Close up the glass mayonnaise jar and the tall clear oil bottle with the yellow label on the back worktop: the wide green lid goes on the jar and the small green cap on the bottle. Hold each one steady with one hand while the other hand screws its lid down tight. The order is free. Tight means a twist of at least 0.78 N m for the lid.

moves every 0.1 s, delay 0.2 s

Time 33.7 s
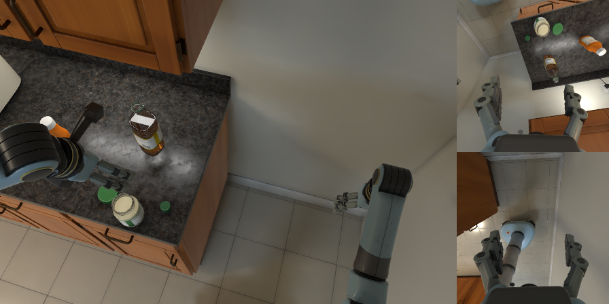C562 R593739326500600500596500471104e572708254 L437663327510593534414491550104e365608263

hold
L501500499500500499500
L506502498498501497500
L515506496495502492500
L525509493491503486500
L535509491489503480500
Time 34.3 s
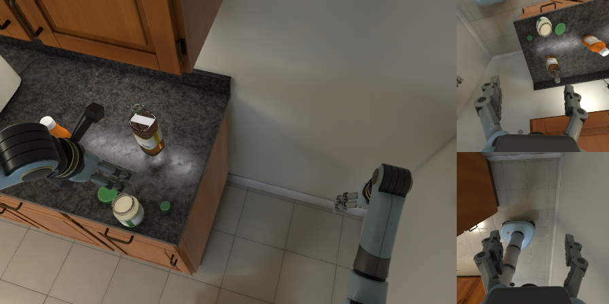C562 R592739326500600500596500471104e572708254 L439663326514594533414495551104e365609263

L542507490487503474500
L548502492485501469500
L551495497483498464500
L549487507483492461500
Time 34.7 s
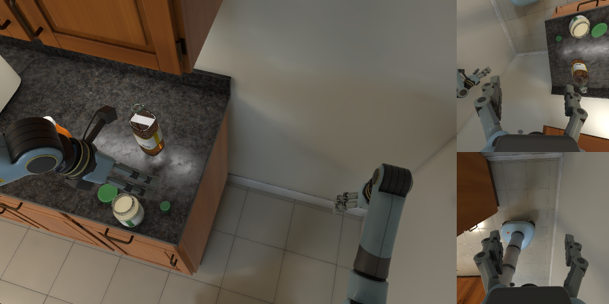C562 R593739326500600500596500471104e572708254 L454667322543589516420529552104e364613266

L543480519483486458500
L530479535483479458500e495541509
L514483551483472460500e495541506
L496494565482465464500e497537503
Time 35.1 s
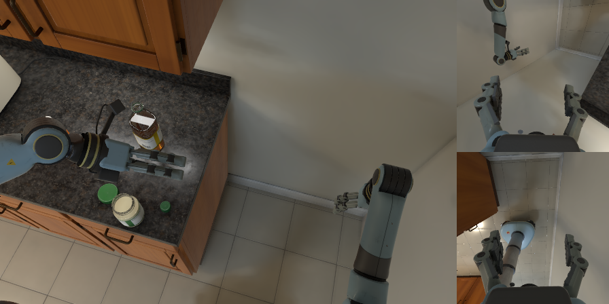C562 R593739326500600500596500471104e572708254 L472662327582557508444578529104e364619271

L477510572480460469500e499534501
L459531573478457476500e498532497
L443551566476456483500e498530495
L433569553474457490500e498528492
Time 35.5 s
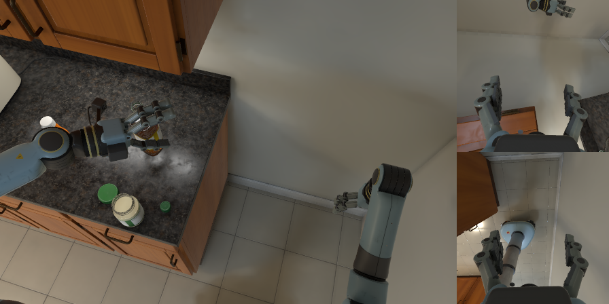C562 R593739326500600500596500471104e572708254 L468662353588521543484598485104e363634273

L429581535472460496500e498524490
L431584517472464499500e499522489
L437583500472469501500e499517490
L445576488474474503500
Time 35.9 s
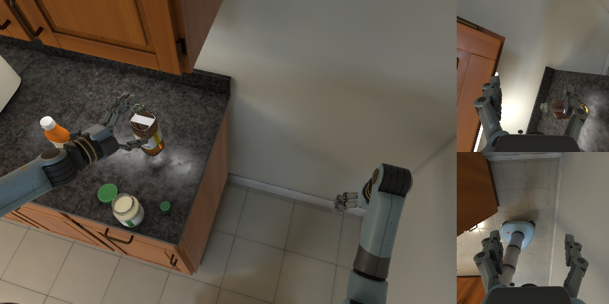C562 R593739326500600500596500471104e572708254 L440691372556534576515586450104e362646269

L455564481477479503500
L467549480482485503500
L478532484487490502500
L488516490493495502500
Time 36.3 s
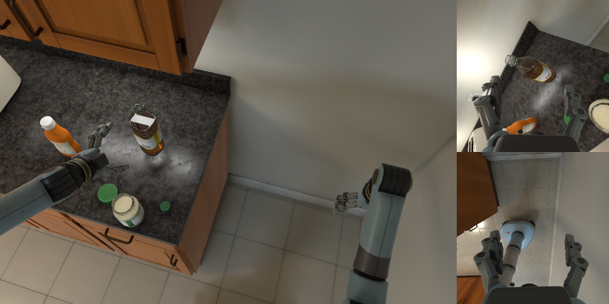C562 R593739326500600500596500471104e572708254 L419721367528561574534566433104e362653265

L495505496
hold
L500499500
R500499499
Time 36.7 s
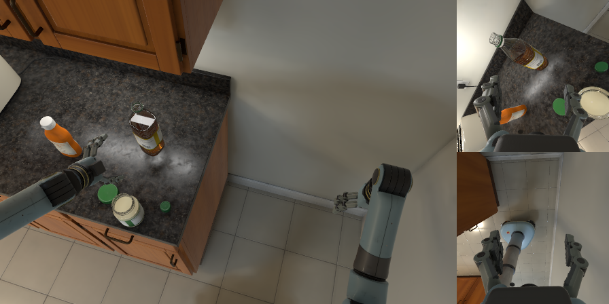C562 R593739326500600500596500471104e572708254 L415727363523568570537561430104e362654264

hold
hold
L501499499
hold
hold
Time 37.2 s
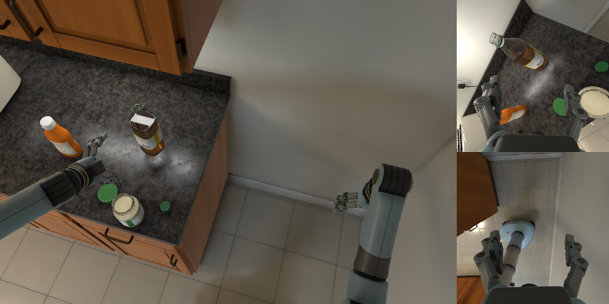C562 R593739326500600500596500471104e572708254 L415727363522568570537561430104e362654264

hold
L496503500497496498496
L491507500493491497500
L484516502487483494500
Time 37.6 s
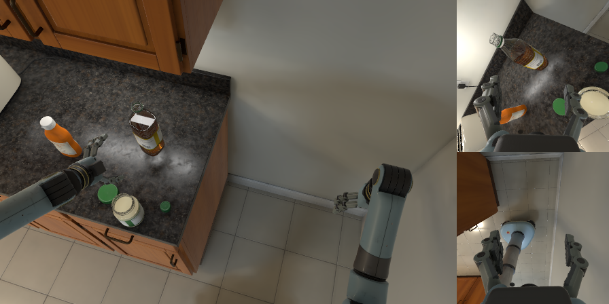C562 R593739326500600500596500471104e572708254 L415727363522568570537561429104e362653264

L478526503482478491500
L476536504478474489500
L475542505476473489500
L477545504476471489500
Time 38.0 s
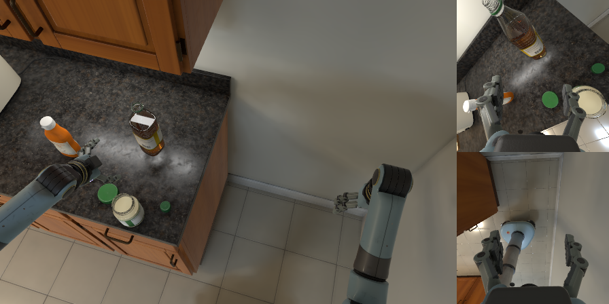C562 R593739326500600500596500471104e572708254 L408735364513580559560541431100e365668261

L478546501477470490500
R500500500 L480546496477468493500
L483545492477468496500
L488543489478469499500
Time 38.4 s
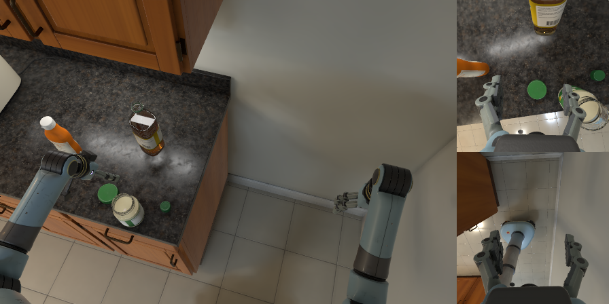C562 R593739326500600500596500471104e572708254 L399754364508594533588509454100e380690266

L493540487480472501500
L497530488485479502500
L498519490491486502500
L498509494496493502500
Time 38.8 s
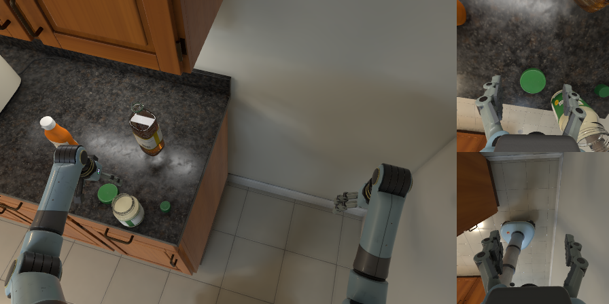C562 R593739326500600500596500471104e572708254 L395771360503600506600498492100e396699277

hold
hold
L499499500500500501500
hold
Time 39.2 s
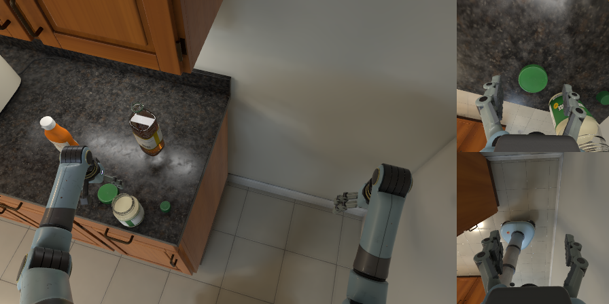C562 R593739326500600500596500471104e572708254 L395774358501600500600499501100e400700281

hold
hold
hold
L499500500
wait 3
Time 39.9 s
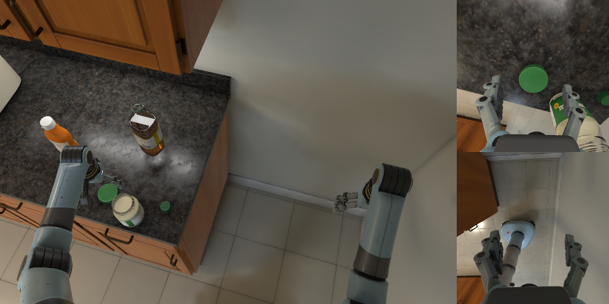C562 R593739326500600500596500471104e572708254 L395774358500600500600500501100e401700281

L500504499500498500500
L500509498500497500500
L501517497500496500500
L501521496500495500500
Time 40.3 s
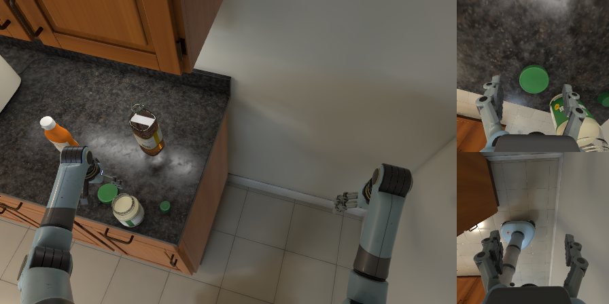C562 R593739326500600500596500471104e572708254 L395775358500600500600500503100e401700281

L501522497
L501519499500498500500
L501512500
L500506499
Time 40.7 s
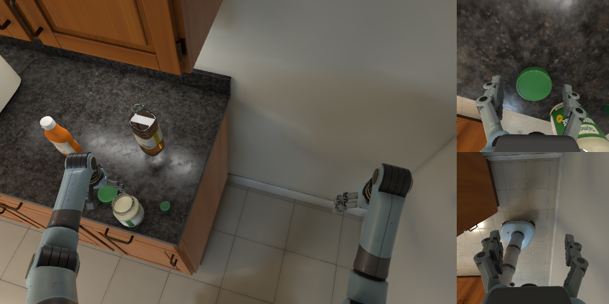C562 R593739326500600500596500471104e572708254 L395784356500600499600500508100e404702282

L499502499
hold
hold
L500499500500500500460
